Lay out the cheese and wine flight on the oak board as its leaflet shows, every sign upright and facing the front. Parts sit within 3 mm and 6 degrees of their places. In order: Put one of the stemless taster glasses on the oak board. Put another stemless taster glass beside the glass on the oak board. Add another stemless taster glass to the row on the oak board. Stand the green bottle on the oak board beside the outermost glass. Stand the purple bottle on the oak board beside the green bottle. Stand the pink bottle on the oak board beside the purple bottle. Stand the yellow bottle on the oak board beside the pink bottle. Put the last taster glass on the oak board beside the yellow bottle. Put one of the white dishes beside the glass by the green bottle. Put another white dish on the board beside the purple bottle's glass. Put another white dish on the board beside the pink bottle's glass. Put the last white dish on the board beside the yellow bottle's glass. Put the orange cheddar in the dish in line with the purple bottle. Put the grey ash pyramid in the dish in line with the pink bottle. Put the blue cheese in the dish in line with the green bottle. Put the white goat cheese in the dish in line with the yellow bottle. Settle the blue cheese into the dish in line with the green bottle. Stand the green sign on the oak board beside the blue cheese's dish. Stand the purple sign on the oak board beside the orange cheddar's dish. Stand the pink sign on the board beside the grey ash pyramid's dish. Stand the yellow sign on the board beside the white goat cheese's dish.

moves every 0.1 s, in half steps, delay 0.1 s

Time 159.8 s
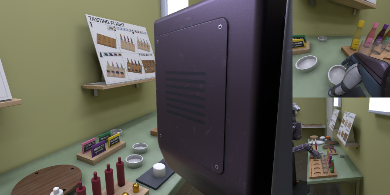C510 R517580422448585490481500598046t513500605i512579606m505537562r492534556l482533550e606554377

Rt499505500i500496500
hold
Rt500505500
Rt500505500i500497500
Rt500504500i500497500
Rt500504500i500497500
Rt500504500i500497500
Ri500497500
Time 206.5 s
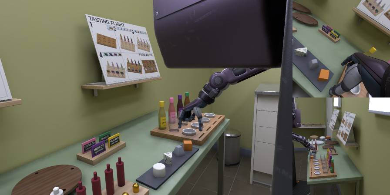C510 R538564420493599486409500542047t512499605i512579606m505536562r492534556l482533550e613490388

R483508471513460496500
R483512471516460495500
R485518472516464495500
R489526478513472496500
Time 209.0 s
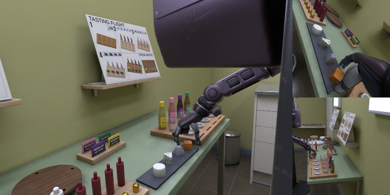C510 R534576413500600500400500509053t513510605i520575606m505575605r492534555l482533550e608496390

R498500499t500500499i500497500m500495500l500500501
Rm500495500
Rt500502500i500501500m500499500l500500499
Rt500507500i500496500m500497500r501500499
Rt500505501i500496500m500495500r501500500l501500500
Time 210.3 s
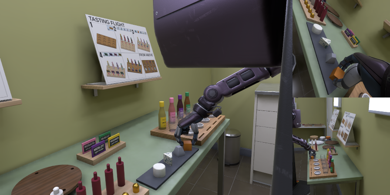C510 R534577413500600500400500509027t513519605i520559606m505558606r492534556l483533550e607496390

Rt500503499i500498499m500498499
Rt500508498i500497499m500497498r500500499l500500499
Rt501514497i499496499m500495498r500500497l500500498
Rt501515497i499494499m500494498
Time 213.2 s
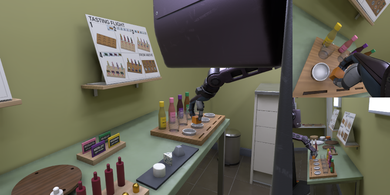C510 R552562449500600499464501593025t513520604i520557605m505557605r492535547l482535543e610495388

R526498551500542500500
R525498553501544498500
R525496553501542498500
R524498550501542498500e468512519
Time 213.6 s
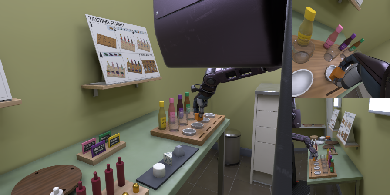C510 R558562459500600499492501600025t513520604i520557605m505557605r492535547l482535543e605498391

R526500551500542500500
R526502551501542498500
R526502551501542498500
R524504550501542498500
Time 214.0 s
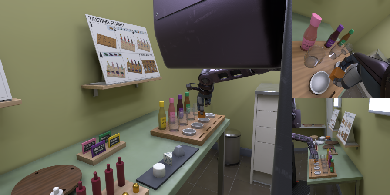C510 R563562470500600499521501598025t513520604i520557605m505557605r492535547l482535543e597501395

R524506550503542499500
R525510548503542499500
R519516541501536498500
R512522524501526498500
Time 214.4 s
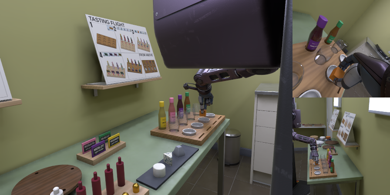C510 R568564480499600499548501588025t513520604i520557605m506557605r492535547l482535543e584503400

R505522512501516498500
hold
hold
hold
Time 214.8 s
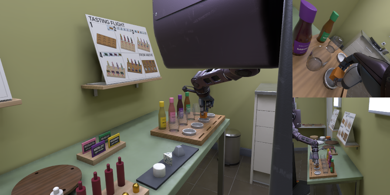C510 R569568483500600499556501583025t513520604i520557605m506557605r492535547l482535543e578504402

hold
hold
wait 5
R500498496
hold
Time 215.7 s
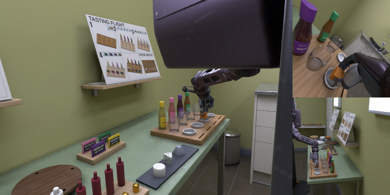C510 R569568483500600499556501583025t513520604i520557605m506557605r492535547l482535543e578504401

hold
hold
R499506497502502501500
R500514496
R500518496
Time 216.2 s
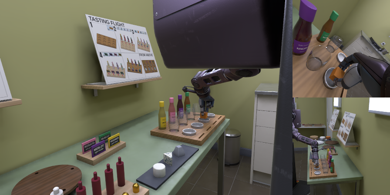C510 R570569482500600500557500582025t513520604i520557605m506557605r492535547l482535543e578505401

R499518497500500500500
R499516497
R496512498
R499506497
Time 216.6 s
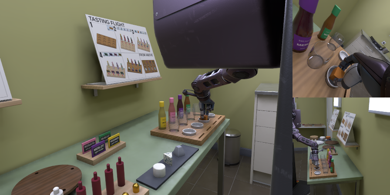C510 R570573482500600499557501582025t513520604i520557605m506557605r492535547l482535543e575506401

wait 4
R499498497t501507498i500497499m500497499
Rt500499500i500499500m500499500
R499496497t500498500i500502500m500502500
R499494497t500496500i500504500m500505500
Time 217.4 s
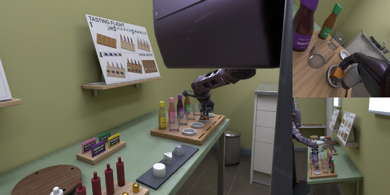C510 R570573482500600500557500582027t513519604i520558605m506558605r492535547l482535543e575506401

R499480497t500495500i500507500m500507500r500500501l500500501
R498466495t500496500r500499505l501498502
R493458483500494500500t500498500r500499504l500499504
R483460467500488500500i500501500l500499503
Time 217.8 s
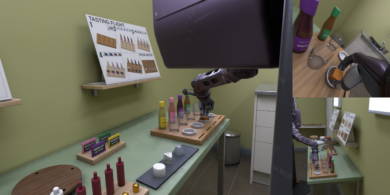C510 R569568482500600500556500583038t513514604i520564605m506565605r492534551l482533545e580505401

R467468441500476500500r500500502e578490475
R452474417500468500500l500500501
R445484400499462502500r500500502l500500501
R444492398497462501500r500500502l500500501
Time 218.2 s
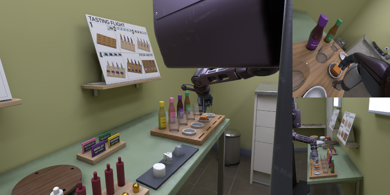C510 R563563470500600500542499591038t513514604i520565605m506565605r492534552l482533547e595503395

R443498397497462501500l500500501
R442500399497462501500r500500502l500500501
R443500397499462502500l501500502
R443500397500462500500
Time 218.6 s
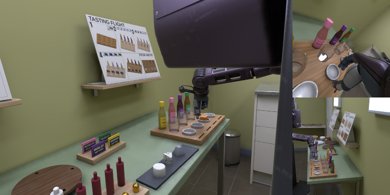C510 R552562451500600500518500598038t513514604i520565605m506565605r492534555l482533548e604502390

R442502399498462499500e518498487
R442502399498460499500e512498490
R443502401497462501500e506504492
R442504399499462502500e503512490
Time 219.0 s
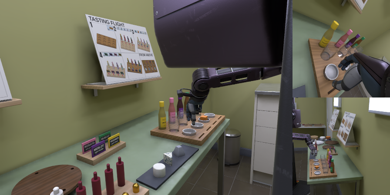C510 R541563431500600500492500600038t513514604i520565605m506565605r492534555l482533550e606503387

R442506399499462502500
R443508399500462500500
R448516408498464499500
R456522424498470499500
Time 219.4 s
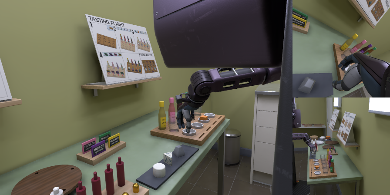C510 R530564412500600500467500594038t513514604i520565605m506565605r492534555l482533550e604508385

R470528449500478500500
R484532474500488500500
R494522490
hold
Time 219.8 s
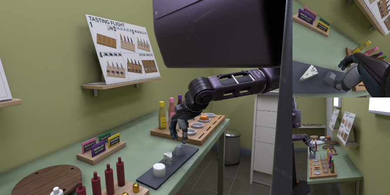C510 R525569403500600500455500589038t513514604i520565605m506565605r492534555l482533550e602512383

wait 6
R498500499
R497502501
hold
hold
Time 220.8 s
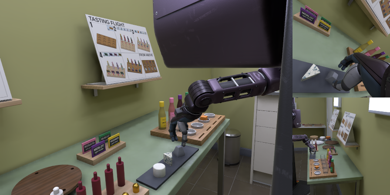C510 R525570403500600500455500589038t513514604i520565605m506565605r492534555l482533550e602512383

hold
R498514499500498500500t500496500i500504500m500504500
R498528499
R496534498
R498528499
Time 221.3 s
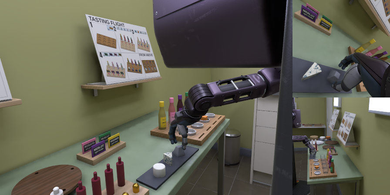C510 R525575403500600500454501589045t513511604i520568605m506568605r492534555l482533550e601514382

R498516499
R498506499
hold
hold
Rt500506500i500495500m500495500
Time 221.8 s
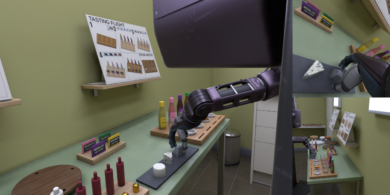C510 R524577403500600500454500589046t513510604i520568605m506569605r492534555l482533550e601515382

hold
Ri500495500m500495500
Rt500504500i500495500m500495500
Rt500504500i500495500m500495500
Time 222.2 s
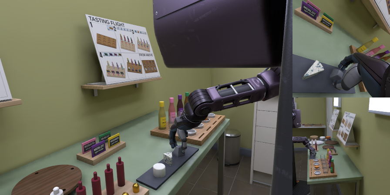C510 R524577403500600500454500589033t513517604i520562605m506562605r492534555l482533550e601515382

Ri500495500m500495500
Rt500504500i500495500m500495500
Rt500504500i500494500m500495500
Rt500504500i500494500m500495500
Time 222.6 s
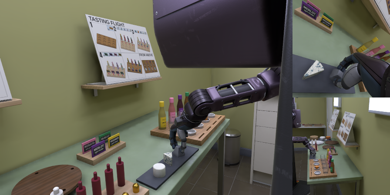C510 R524577403500600500454500589024t513520605i520556606m506556605r492534555l482533550e601515382

Rt500504500i500494500m500495500
Rt499500500i500499500m500497500
Rt500505499i500497499m500498499
Rt501510497i499496498m499497498r500500498l500500499
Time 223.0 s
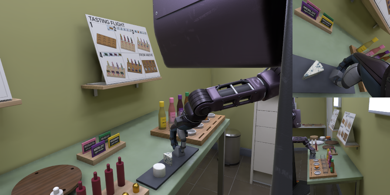C510 R524577403500600500454500589020t513521605i520553606m506554606r492534555l482533550e601514382

Rt501514496i499494498m499495497l500500498
Rr500500497
Ri499493498m500494498l501500498
Rt501512497r500500498l501500498
Rr500500498
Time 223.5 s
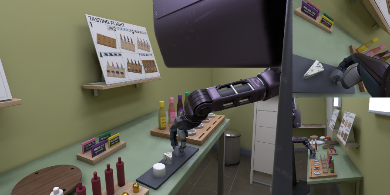C510 R525577403500600500454500589019t513522604i520553605m505553605r492534551l483533546e601514382

hold
R498498499r500500498l500500498
R500488500
R502476505502504501500
R510468521502512501500r500501498l500501498
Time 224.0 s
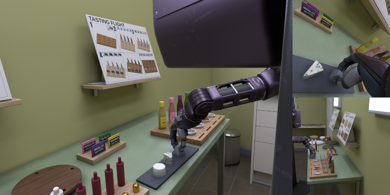C510 R525574404500600500455500589019t513522604i520553605m505553605r492534550l483533545e602514382

R519466539500524500500e508478515
R529468557500532500500
R536472570500538500500
R538480575500540500500r499501499l500501500
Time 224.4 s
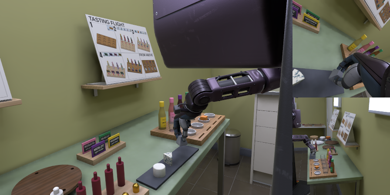C510 R531568416499600500476500597018t513522604i520553605m505553605r492535548l482534543e603510385

R539484578500540500500
R540486576500540500500
R540486576501540498500
R540488576501540498500
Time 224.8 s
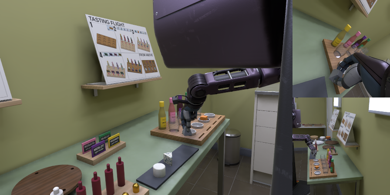C510 R538566429499600500500500600018t513522604i520553605m505553605r491535547l482535543e603507387

R539488578501538498500e486490518
R539490578500538500500
R541490579500540500500
R541494575500540500500
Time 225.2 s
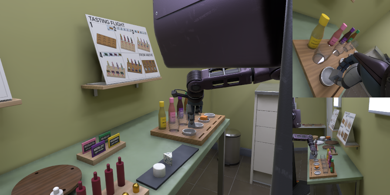C510 R547564447499600499530501596018t513522604i520553605m505553605r491535547l482535543e599506390

R540496576501540498500
R536502570503538499500
R533508564503534499500
R524516546503524499500
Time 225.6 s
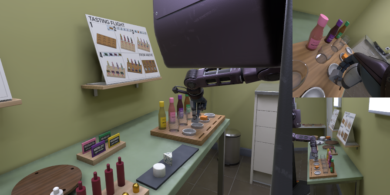C510 R554565459499600500550501587018t513522604i520553605m505553605r491535547l482535543e593508393

R514522525501514498500
R504518509501508498500
hold
hold
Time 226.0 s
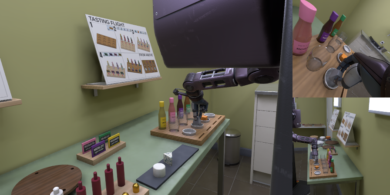C510 R556568463500600500556500583018t513522604i520553605m505553605r491535547l482535543e589509394

hold
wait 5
R500498496
hold
hold
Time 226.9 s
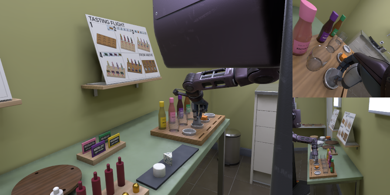C510 R556568462500600500556500583018t513522604i520553605m505553605r491535547l482535543e589509394

hold
R501504498500500509500
R503512499498500517500
R504518500
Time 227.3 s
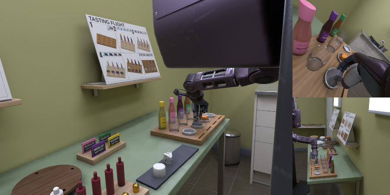C510 R556569462495600499556503583018t513522604i520553605m505553605r491535547l482535543e590509393

R501520498499500506500
R499518497
R497514496
hold
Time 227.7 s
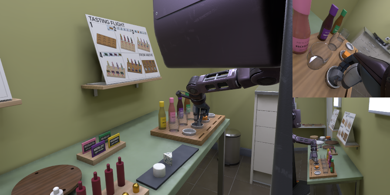C510 R556573462492600499556505583018t513522604i520553605m505553605r491535547l482535543e590511393

hold
hold
Rt501506499i500497499m500497499
R499498497t500501500i499500500m500499500
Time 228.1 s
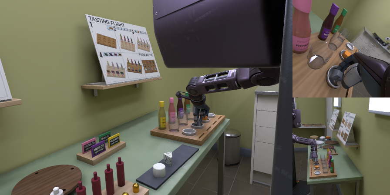C510 R556573462492600499556505583019t513522604i520553605m505553605r491535547l482535543e590511393

R499496497t500498500i500502500m500502500
R497492496t500496500i500505500m500505500
R497484496t500493500i500510500m500510500r500500501l500500501
R499470497t500495500i500508500r500499504l500500503
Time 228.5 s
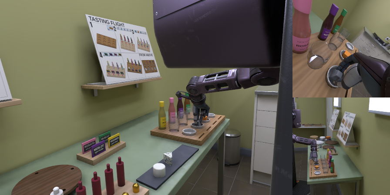C510 R556572462492600499556505583028t513518605i520558605m506558605r491535547l482535543e590510393

R498452499t500498500m500505500r500499503l500499503e516476508
R498440499r500499505l501498505
R498442499r500499504l501498503
R499454497r500499504e514476507
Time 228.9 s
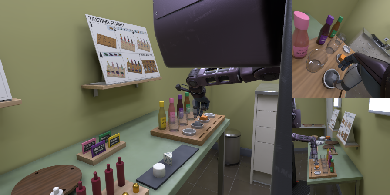C510 R556562462492600499556505583035t513516605i520563605m506563605r491534553l482533548e593506394

R499474497r500500502l500500501e510480507
Rl500500502e505490503
hold
hold
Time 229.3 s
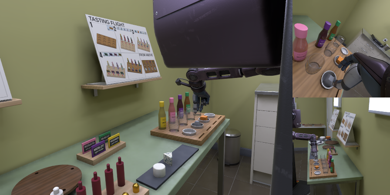C510 R556559462492600499556505583035t513516605i520563605m506563605r492534555l482533550e594503395

hold
B503494500
B508484500
B514473500
B519463500
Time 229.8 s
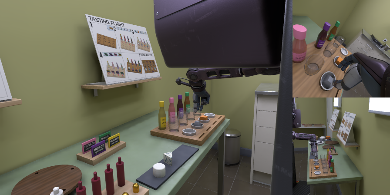C510 R558558465492600499556505583035t513516605i520563605m506563605r492534555l482533550e598504401

B523455500
B526449500
B527446501
B528445501
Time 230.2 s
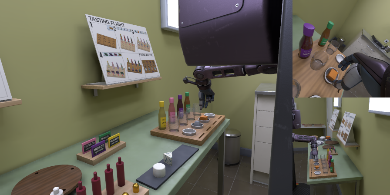C510 R571559484492600499556505583035t513516605i520563605m506563605r492534555l482533550e611503420

B527448500
B524453500
B520460500
R496494494 B516468500
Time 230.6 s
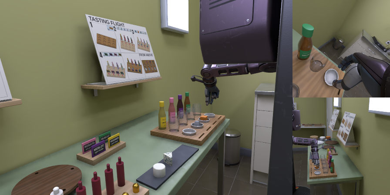C510 R584559505492600499556506583035t513516605i520563605m506563605r492534555l482533550e623504439

B511478500
B505490500
hold
hold
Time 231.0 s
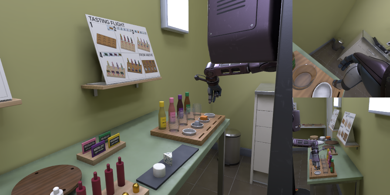C510 R589559512492600499556506583035t513516605i520563605m506563605r492534555l482533550e627503445

hold
hold
hold
hold
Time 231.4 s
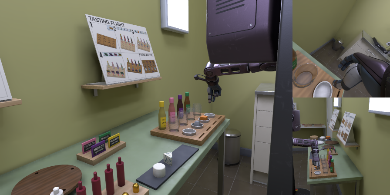C510 R588559512492600499556505583035t513516605i520563605m506563605r492534555l482533550e627503444

hold
hold
hold
hold
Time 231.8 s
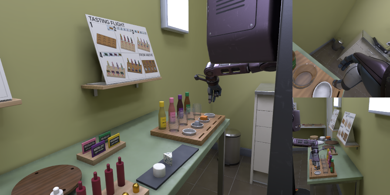C510 R588559512492600499556505583035t513516605i520563605m506563605r492534555l482533550e627503445

E500501
E510514
E530540
E551568
E563583
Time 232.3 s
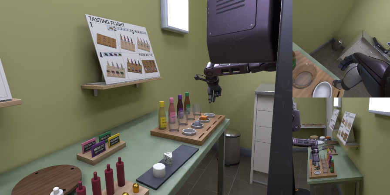C510 R588559512492600499556505583035t513516605i520563605m506563605r492534555l482533550e627503445

E557576
E538551
hold
hold
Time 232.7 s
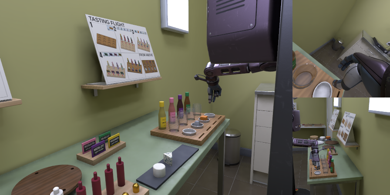C510 R588559512492600499556505583035t513516605i520563605m506563605r492534555l482533550e627503445

hold
hold
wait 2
R487498479500492500500t500493500i500507500m500507500e513490498
R475496459501482499500e523482497
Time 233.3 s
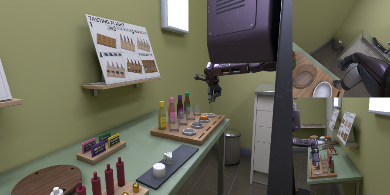C510 R588559511492600499555505583037t513515605i520564605m506564605r492534555l482533550e627503444

R461498437501470499500i500506500e531474497
R454500424500464500500e528480494
R449502414499460499500e524490490
R448504413499458499500e518498487
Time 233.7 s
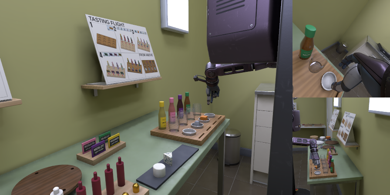C510 R580558499493600498538504592048t513509605i520570605m506570605r492534555l482533550e633499443

R445504413500458497500e514502488
R446504414500458500500
R446504414500458500500
R446504414500458500500
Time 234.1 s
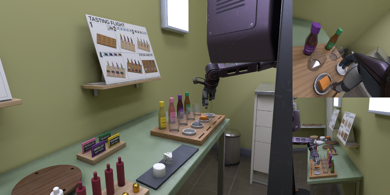C510 R570559483495600497510504599049t513509605i520570605m506570605r492534555l482533550e634501441

R446504414501460499500
R446502414501460499500
R446504415500458500500
R446504415500458500500
